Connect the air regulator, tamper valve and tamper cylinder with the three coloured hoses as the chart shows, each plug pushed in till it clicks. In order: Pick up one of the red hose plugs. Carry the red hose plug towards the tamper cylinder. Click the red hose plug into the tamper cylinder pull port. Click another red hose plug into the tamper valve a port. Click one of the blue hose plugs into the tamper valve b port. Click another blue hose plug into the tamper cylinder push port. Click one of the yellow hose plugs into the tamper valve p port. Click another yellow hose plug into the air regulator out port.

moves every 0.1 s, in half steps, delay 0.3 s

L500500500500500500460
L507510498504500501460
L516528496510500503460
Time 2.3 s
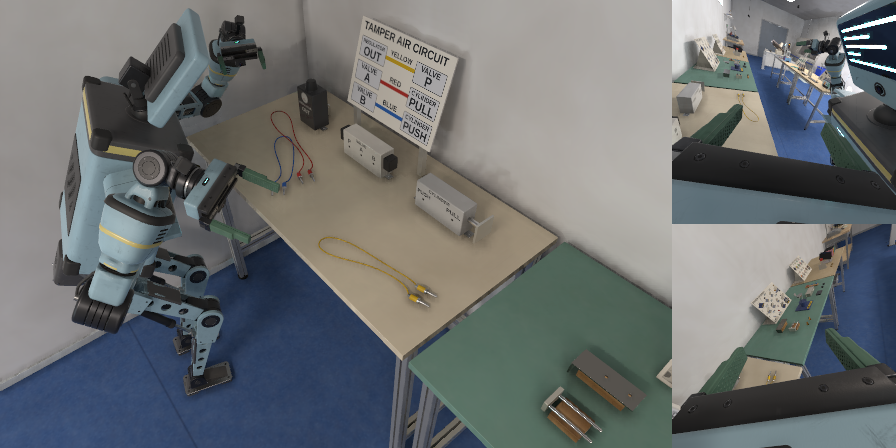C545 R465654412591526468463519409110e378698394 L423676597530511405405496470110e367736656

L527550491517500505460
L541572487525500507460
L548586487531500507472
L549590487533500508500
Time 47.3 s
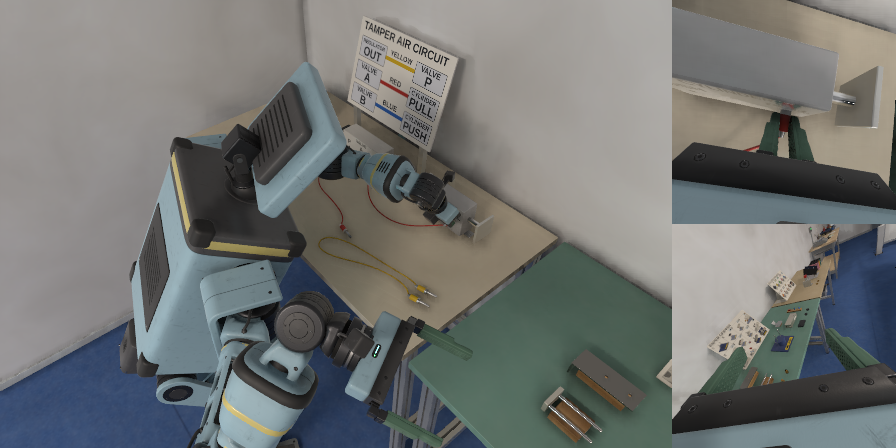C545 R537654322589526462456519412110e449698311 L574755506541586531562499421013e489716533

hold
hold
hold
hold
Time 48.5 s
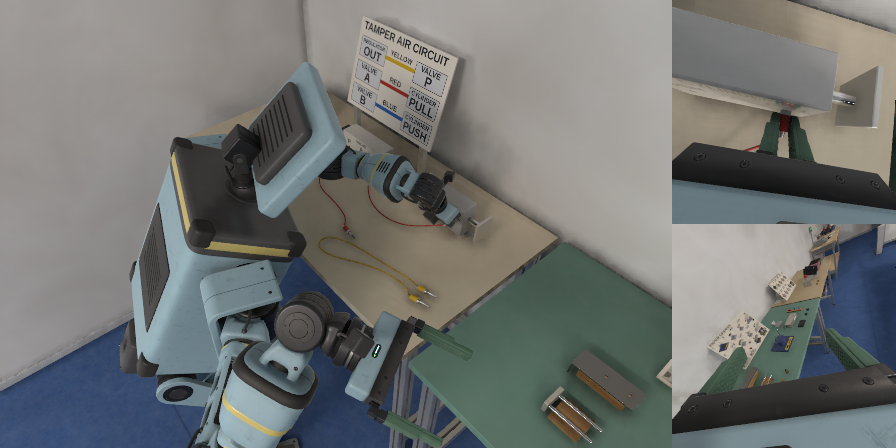C545 R537654322589526462456519412110e449698311 L574755506541586531562499421013e489716533

hold
hold
hold
hold
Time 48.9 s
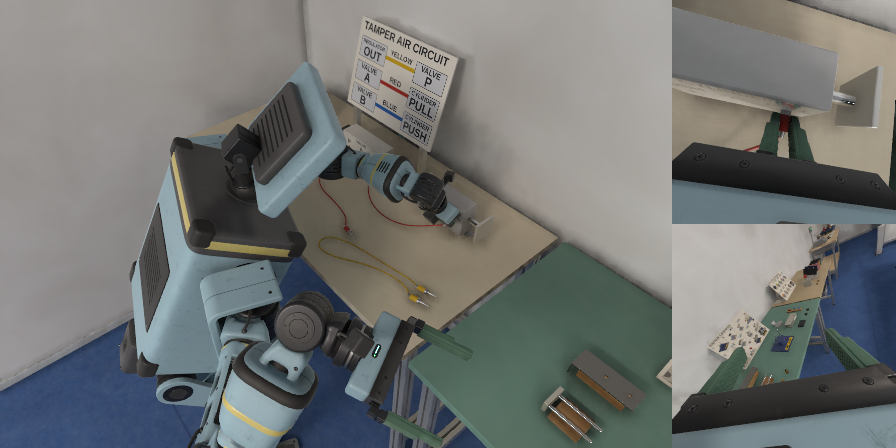C545 R537654322589526462456519412110e449698311 L574755506541586531562499421013e489716533

hold
hold
hold
hold
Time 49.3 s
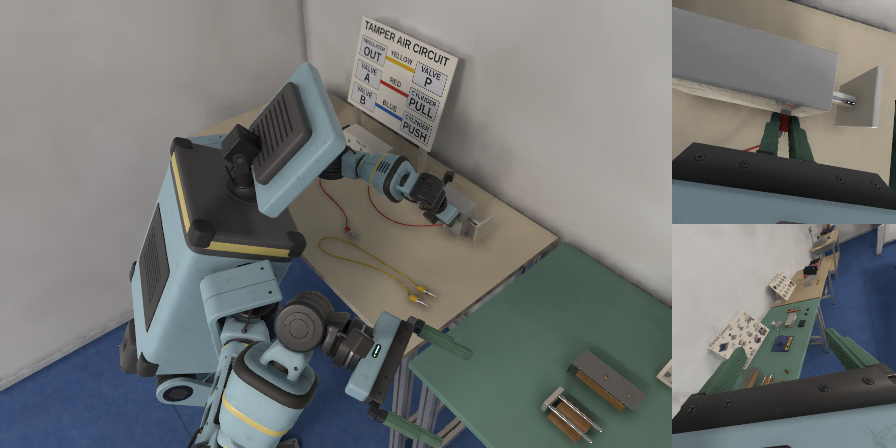C545 R537654322589526462456519412110e449698311 L574755506541586531562499421013e489716533

hold
hold
hold
hold
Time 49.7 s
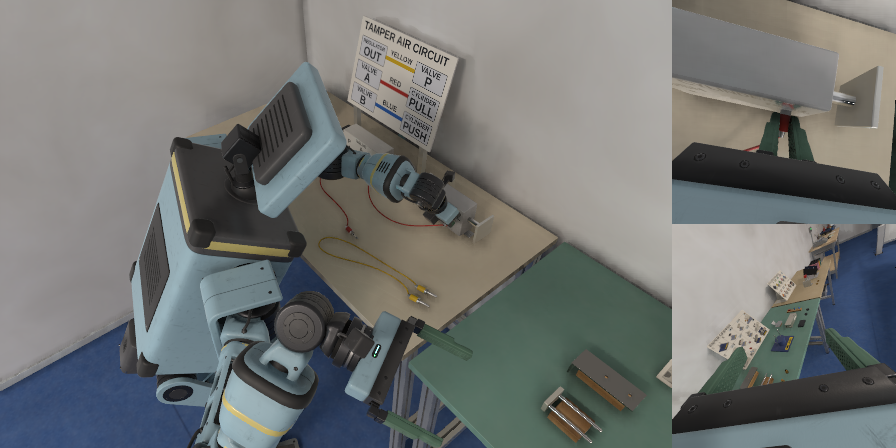C545 R537654322589526462456519412110e449698311 L574755506541586531562499421013e489716533

hold
hold
hold
hold
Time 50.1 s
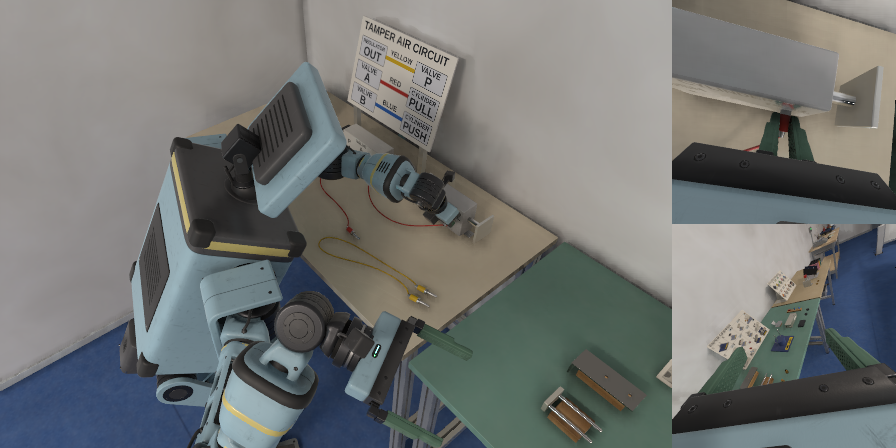C545 R537654322589526462456519412110e449698311 L574755506541586531562499421013e489716533

hold
hold
hold
hold
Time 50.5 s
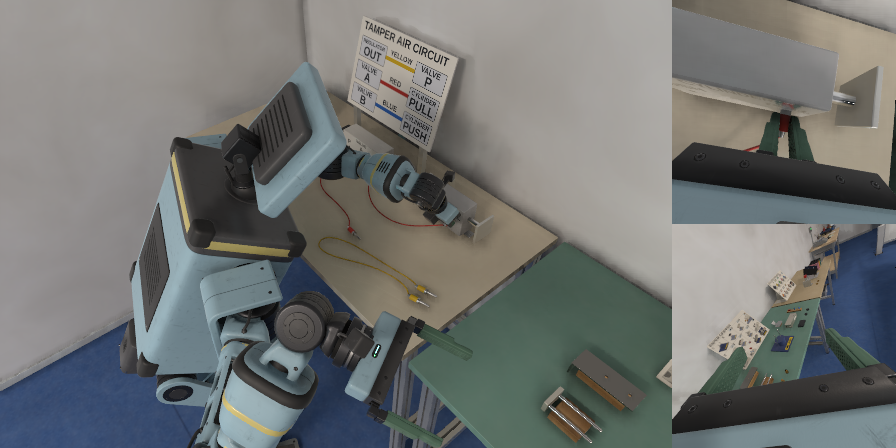C545 R537654322589526462456519412110e449698311 L574755506541586531562499421013e489716533

hold
hold
hold
hold
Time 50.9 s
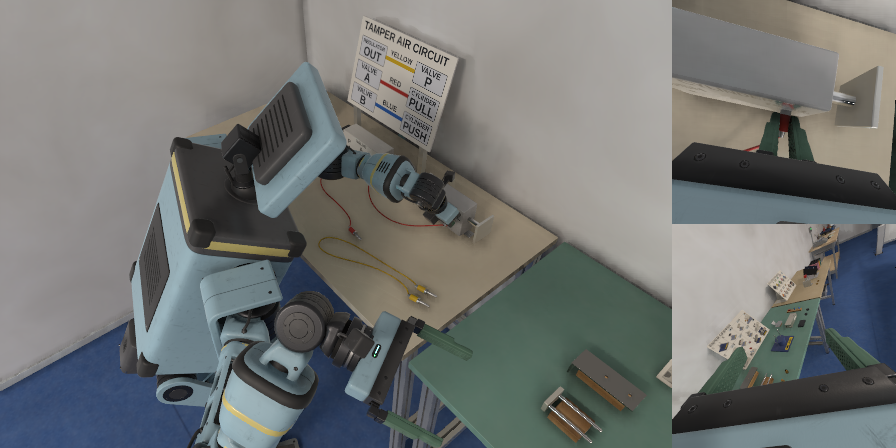C545 R537654322589526462456519412110e449698311 L574755506541586531562499421013e489716533

hold
hold
hold
hold
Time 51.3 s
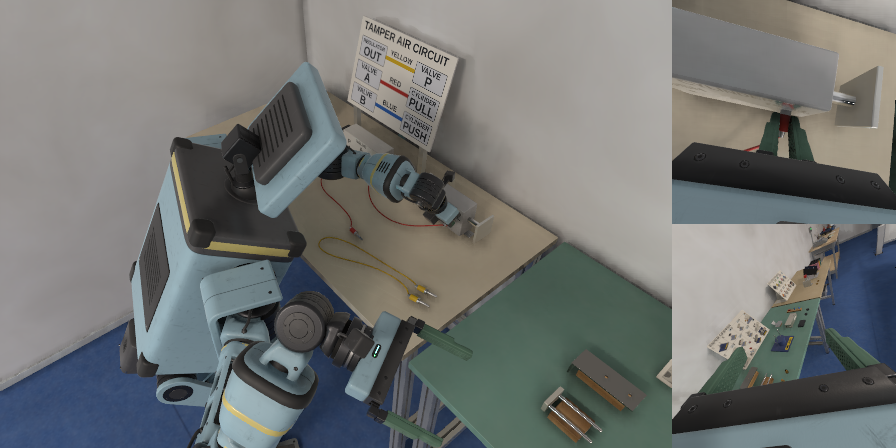C545 R537654322589526462456519412110e449698311 L574755506541586531562499421013e489716533

hold
hold
hold
hold
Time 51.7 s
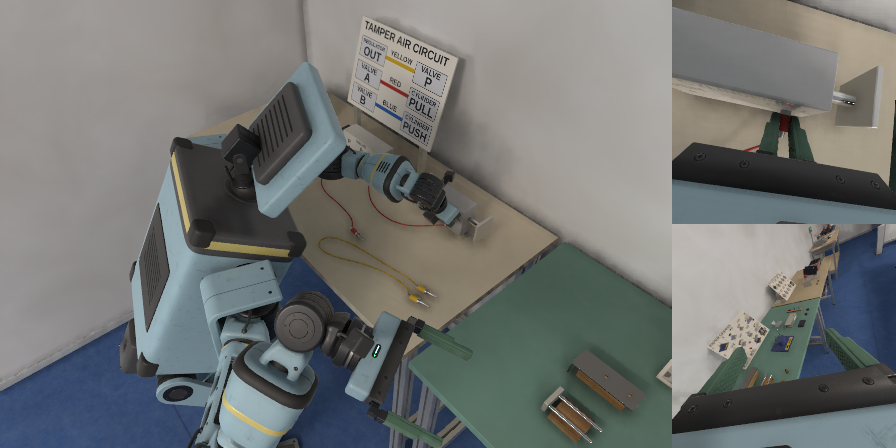C545 R537654322589526462456519412110e449698311 L574755506541586531562499421013e489716533

hold
hold
hold
hold
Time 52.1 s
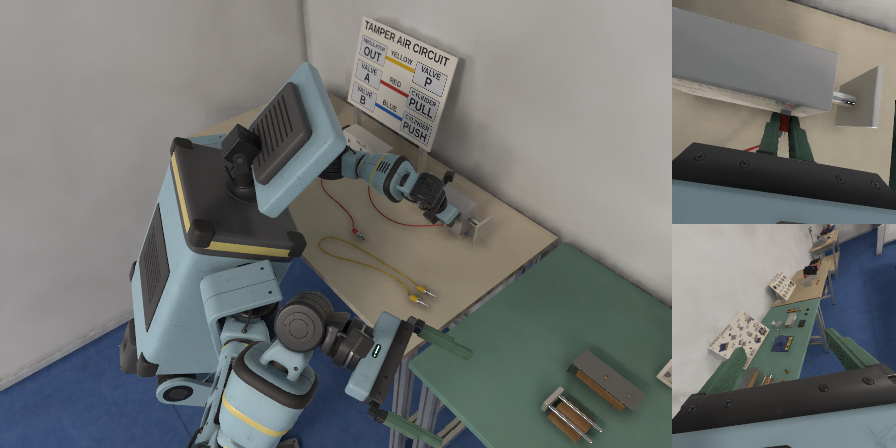C545 R537654322589526462456519412110e449698311 L574755506541586531562499421013e489716533

hold
hold
hold
hold
